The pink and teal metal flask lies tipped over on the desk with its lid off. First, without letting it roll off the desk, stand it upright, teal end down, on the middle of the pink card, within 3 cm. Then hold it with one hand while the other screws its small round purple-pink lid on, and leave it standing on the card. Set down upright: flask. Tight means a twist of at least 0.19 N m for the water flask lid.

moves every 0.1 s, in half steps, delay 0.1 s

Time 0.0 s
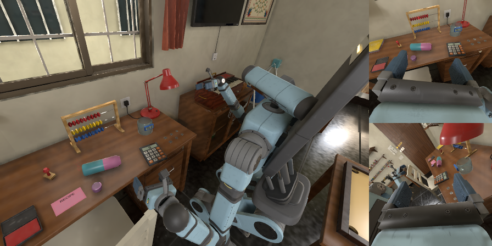C536 R542617513418507443451544576094e647687532 L479636342443517580581531550094e555713323

hold
R500498500 L500498500
R500492500e500492500 L500492500e500492500
R500482500e500482500 L500482500e502482501
R500474500e501472498 L500474500e502472501
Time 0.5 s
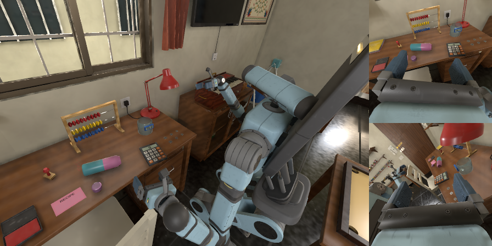C536 R542615513418507443451544576094e647686532 L479634342443517580581531550094e555712323

R500466500e501466498 L500466500e501466503
R500458500e500460500 L500458500e500460500
R500452500e499454504 L500452500e495456494
R500450500e496454505 L500450500e492456491
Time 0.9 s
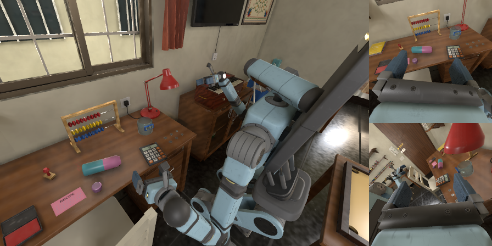C536 R542606513418507443451544576094e647679532 L479626342443517580581531550094e555704323

R500456500e497458501 L500456500e495458496
R500460500e500460500 L500460500e499460502
R500460500e501460498 L500460500e501460503
R500460500e500460500 L500460500e502460501
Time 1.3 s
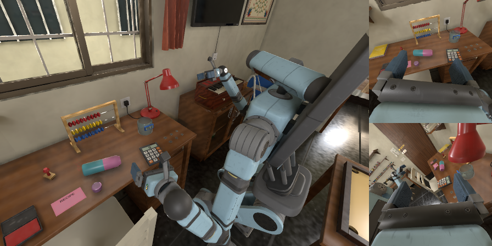C536 R542596513418507443451544576094e646669532 L479615342443517580581531550094e553695322

R500460500e500460500 L500460500e500460500
R500462500e502460501 L500462500e502460501
R500460500e500460500 L500460500e500460500
R500460500e500462500 L500460500e500460500
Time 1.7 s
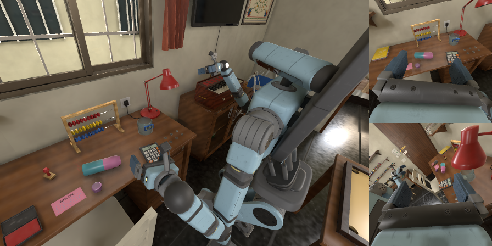C536 R542587513418507443451544576094e647660532 L479606342443517580581531550094e554686322

R500458500e500460500 L500458500e500460500
R500460500e501460498 L500462500e501460503
R500460500e500460500 L500460500e502460501
R500458500e500458500 L500458500e499458497
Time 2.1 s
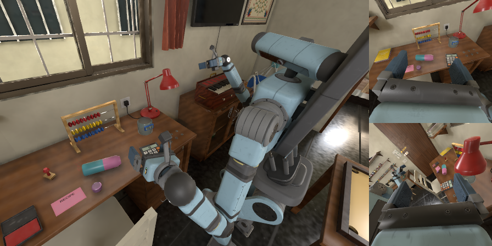C536 R542578513418507443451544576094e646651532 L479597342443517580581531550094e554677322

R500460500e502460501 L500460500e500460500
R500462500e502462501 L500462500e501462503
R500460500e500460500 L500460500e500460500
R500460500e500460500 L500460500e500460500
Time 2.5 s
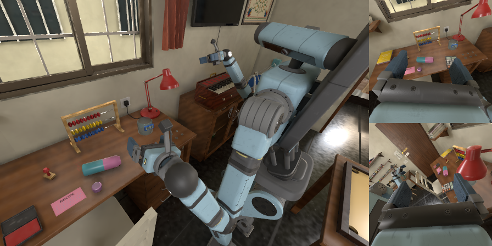C536 R542569513418507443451544576094e647642532 L479588342443517580581531550094e554667322

R500462500e501462498 L500462500e501460503
R500462500e501462498 L500462500e501460503
R500458500e500460500 L500458500e500460500
R500458500e500458500 L500458500e500458500
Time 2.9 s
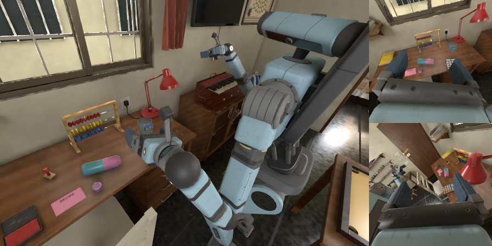C536 R542560513418507443451544576094e647633532 L479579342443517580581531550094e554658322

R500460500e500458500 L500458500e500458500
R500462500e503460499 L500462500e502460501
R500468500e503464497 L500468500e506462506
R500476500e506472495 L500476500e510468509
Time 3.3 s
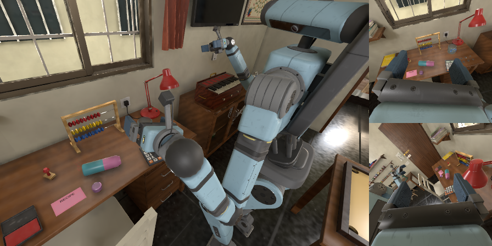C536 R542551513418507443451544576094e647623532 L479570342443517580581531550094e554649322

R500484500e503482497 L500484500e506480506
hold
hold
hold
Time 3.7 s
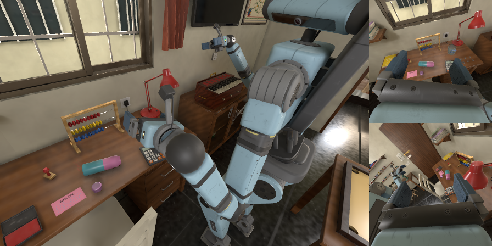C536 R542549513418507443451544576094e647619531 L479568342443517580581531550094e555645323

hold
hold
L487520515491504501500
L472544529482508503500
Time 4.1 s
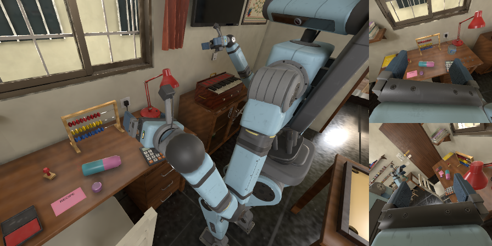C536 R542549513418507443451544576094e647619531 L479568342443518580581532550094e555645323

L460562540475512505500
L452574546471516506500
L452578548469516507500
L452576546467516506500e491496489
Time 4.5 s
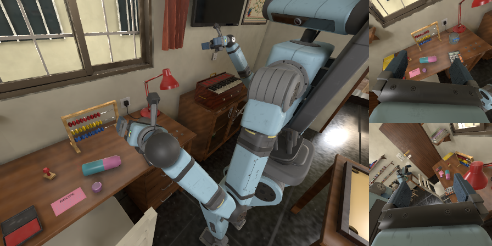C536 R542549513418507443451544576094e647619531 L469583352451532581584543534094e556645323

L453574544467516506500
L453574544467516506500
L455572543467516506500
L456572541467516506500
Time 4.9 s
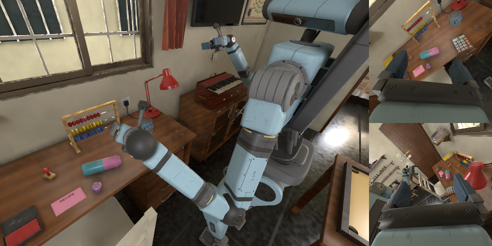C536 R542549513418507443451544576094e647619531 L459600362459550576584553510094e554643320

L454570540467516506500
L454570540466516508500
L454570540467516506500
L454568540467514506500
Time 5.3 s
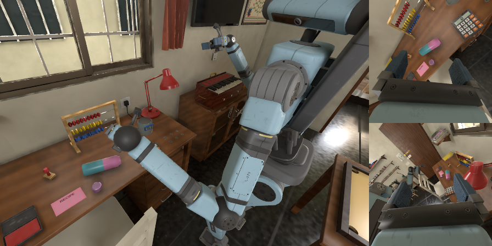C536 R542549513418507443451544576094e647619531 L449616371465566566581557485094e546640315

L454568540466514508500
L454568540469516507500
L452568540469516507500
L452568540467516506500
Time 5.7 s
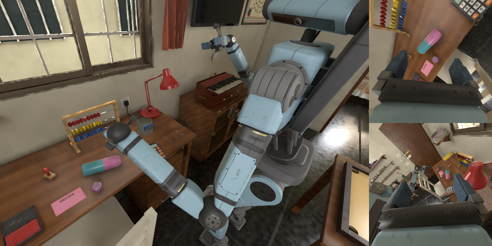C536 R542549513418507443451544576094e647619531 L439632381469579552575554462094e536636313

L452568540467516506500
L450568539466516508500
L450568541468516509500
L449570543469516507500
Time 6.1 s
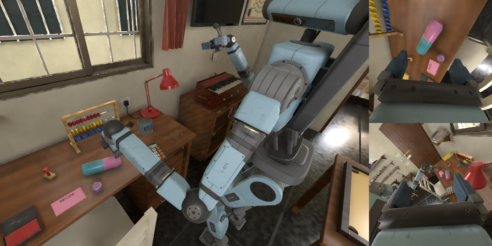C536 R542549513418507443451544576094e647619531 L429648390470589534565545439094e523632317

L447572542467516506500
L446574540466516508500
L449578537469514507500
L455580532470514508500
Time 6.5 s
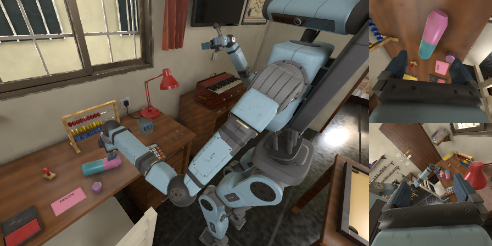C536 R542549513418507443451544576094e647619531 L417665399468594514555530422094e511629328

L464572522473514506500
L474560509477512506500
L485542502484508505500
L492526500491504503500
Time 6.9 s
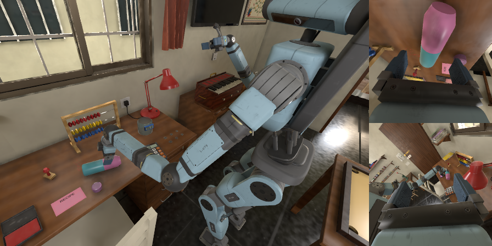C536 R542549513418507443451544576094e647619531 L410680403465594499545516412094e504628339

L494512498
L498504499
L500500500500500500500
hold
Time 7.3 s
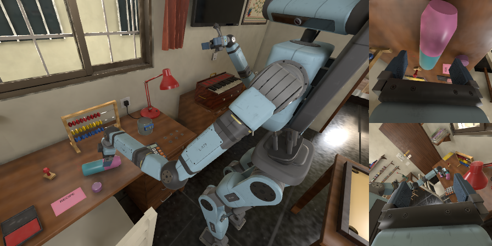C536 R542549513418507443451544576094e647619531 L409682403464593497544514411094e503628341

L498502499
L494518500
L490536499
L486552498
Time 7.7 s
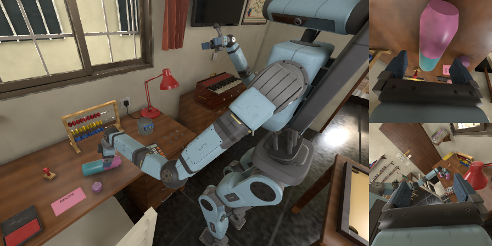C536 R542549513418507443451544576094e647619531 L409685402464593497544514411094e503628342

L482560499
L484556499
L488540498
L496522499500502500500
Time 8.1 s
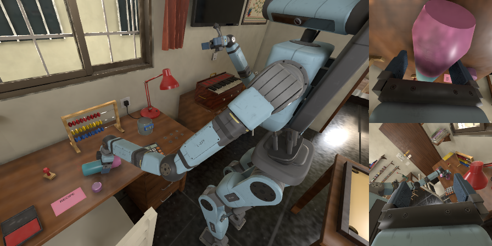C536 R542549513418507443451544576094e647619531 L405698402465593497544514411094e502628349

hold
L500500500
hold
L500500500500500500460
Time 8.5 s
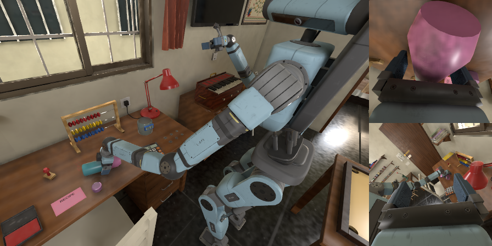C536 R542549513418507443451544576094e647619532 L405699402465593497544514411094e501627351

L500500500500500500460
L500500500500500500460
L500500500500500500468
hold
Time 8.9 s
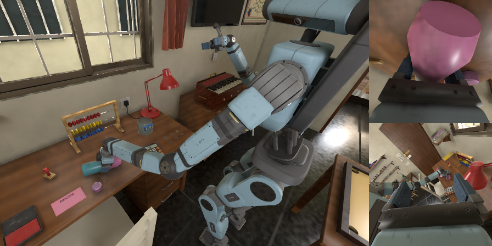C536 R542549513418507443451544576094e647619531 L405699402464593497544514411065e501627351

hold
L500496500
L501480498495506496500
L501458498488514492500
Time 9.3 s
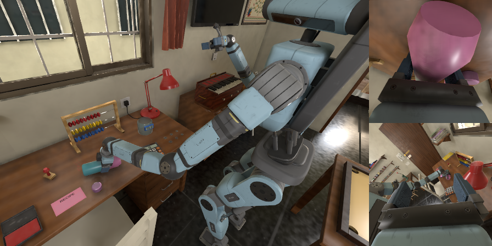C536 R542549513418507443451544576094e647619531 L405699402465594497543513411065e501627351

L501438498482520490500
L501426496479524487500e472474481
L499428491477526487500
L495440488477528487500
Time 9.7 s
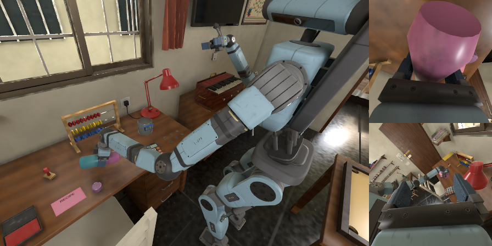C536 R542549513418507443451544576094e647619531 L405685401472595489528497404065e497624348

L493458481478528485500
L489470476477526487500
L488480471477526487500
L489486469477526487500
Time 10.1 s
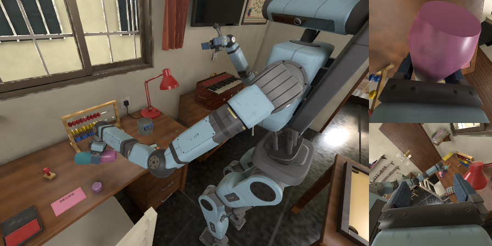C536 R542549513418507443451544576094e647619531 L403678396479595477506478403065e492618346

L487490467477526487500
L489490469477526487500
L488492471477526487500
L488492471477526487500
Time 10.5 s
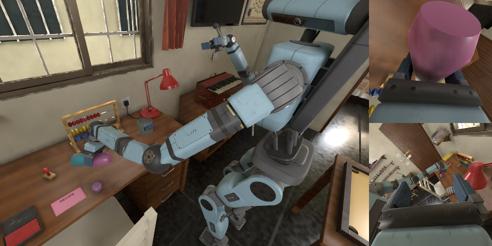C536 R542549513418507443451544576094e647619532 L400676389483592464483461409065e487614347

L487490473477526487500
L487490473477526487500
L490490472477526487500
L489490474479526487500
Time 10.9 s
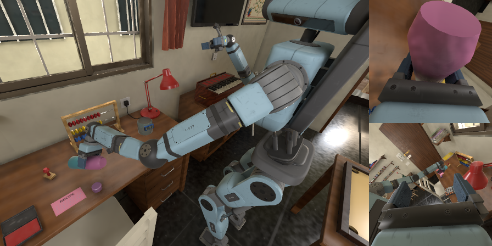C536 R542549513418507443451544576094e647619532 L397675383484586451460449423065e484610349

L489492474479526487500
L487490473477526487500
L487490475477526487500
L489492476477526487500
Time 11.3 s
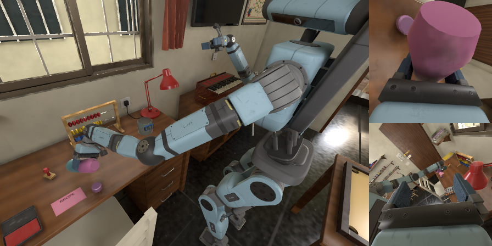C536 R542549513418507443451544576094e647619532 L395673377482578441441443443065e482607350

L489490476477526487500
L487490475477526487500
L487490473477526487500
L487490473477526487500
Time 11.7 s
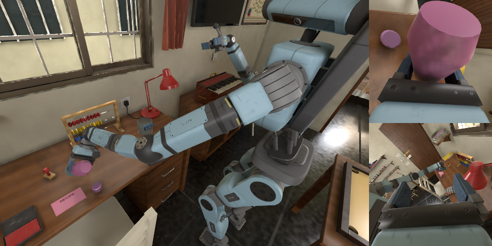C536 R542549513418507443451544576094e647619532 L392672371477569431425442468065e481605350

L487490475479526487500
L487490475479526487500
L487490475477526487500
L485490474477526487500
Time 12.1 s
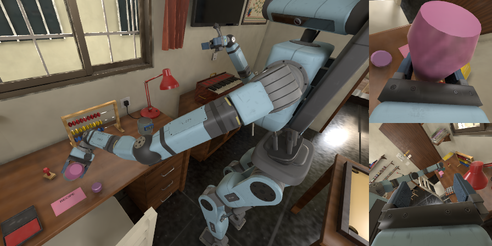C536 R542549513418507443451544576094e647619532 L389670365469559426415448494065e480604348

L485490472477526487500
L485490472477526487500
L485492472479526487500
L484490472479526487500
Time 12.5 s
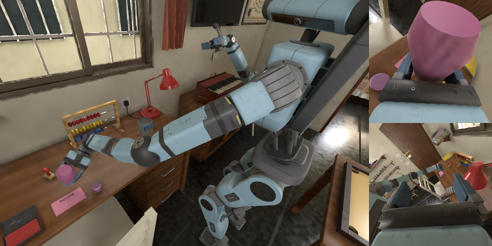C536 R542549513418507443451544576094e647619532 L385668359459550423411459520065e479602345

L485494474477528487500
L488500477477526487500
L489508482477526487500
L491516489477526487500
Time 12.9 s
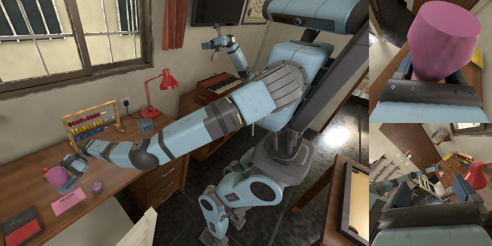C536 R542549513418507443451544576094e647619532 L382668353449541425414474544065e479601340

L495524494477526487500
L498530499479526487500
L499536502481524488500
L499536502483520488500
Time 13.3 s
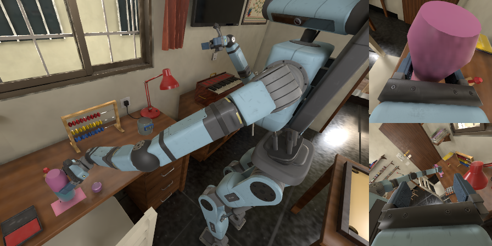C536 R542549513418507443451544576094e647619532 L380675352438535430424492564065e480603340

L499530502490512493500
L501520503
L502510501
hold
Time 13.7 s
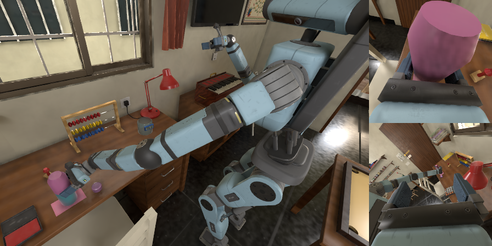C536 R542549513418507443451544576094e647619532 L380680352434532432429500570065e482606345

R496500499
hold
L503512499500500500529
hold
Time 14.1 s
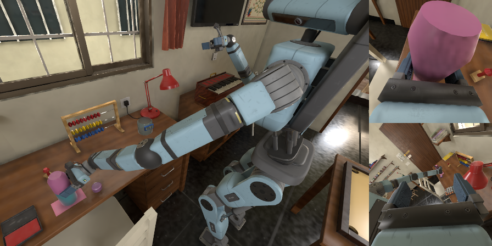C536 R543549513418507443451544576094e647619531 L380680352434533432429500570065e482606345

hold
L500500500
L503496503502500501500
L519490519503502497500
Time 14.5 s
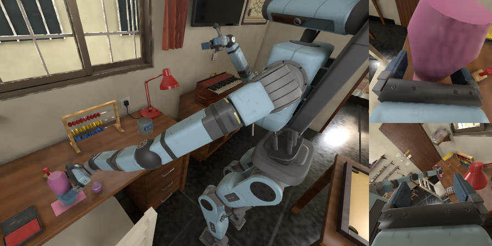C536 R542549513418507443451544576094e647619532 L380681352434533433429500570094e482606345

L535486536502506494500e495482456
L548484548504510489500e494476446
L554484554507516483500
L540492540508520480500
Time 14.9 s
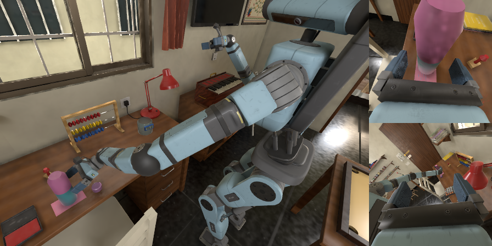C536 R542549513418507443451544576094e647619532 L389678361432539438433503574094e481603337

L523504520508522475500
L514510510508524473500
L512512508510524476500
L512512508510524476500
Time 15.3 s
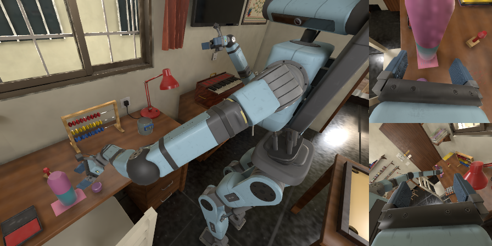C536 R542549513418507443451544576094e647619532 L394679365431555453448509585094e481598326

L513510506510524476500
L515512507510524476500
L515514507510524474480
L514516509510524474500
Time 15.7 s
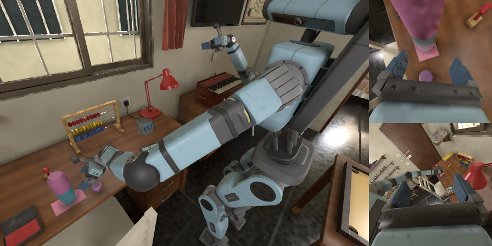C536 R542549513418507443451544576094e647619532 L397682367436571470467510594094e481594319

L516518509510524476500
L519520506508524475500
L519520506508524475500
L519522508510524474500
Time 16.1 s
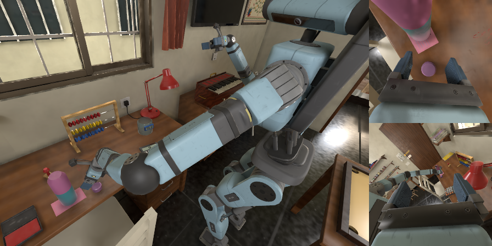C536 R542549513418507443451544576094e647619532 L401686369447584486487508599074e481591315

L519522508510522476500
L515518505508520480500
L513514504507518483500
L510510503504512489500
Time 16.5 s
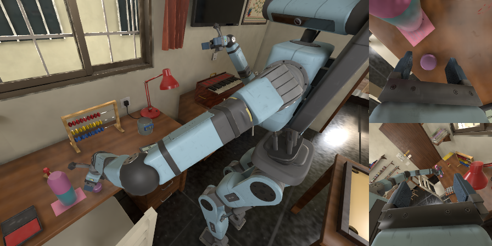C536 R542549513418507443451544576094e647619532 L405690370461592500505502600074e481589313

L508508502502506492500
L503504503
L501502503501502498500
L500500500
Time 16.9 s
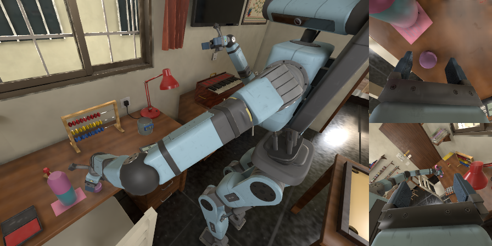C536 R542549513418507443451544576094e647619532 L406692371466594503509500600074e481589314

hold
L500502500
L500510500
L501522498
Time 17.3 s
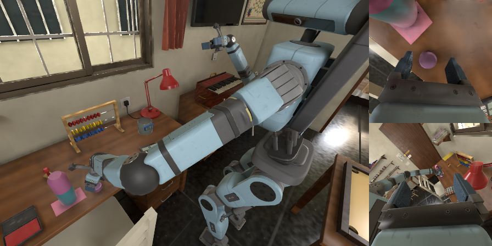C536 R542548513418507443451544576094e647619532 L406692371466594504510500600074e481590314

L499532497
L498536499
L500534500
L501526498
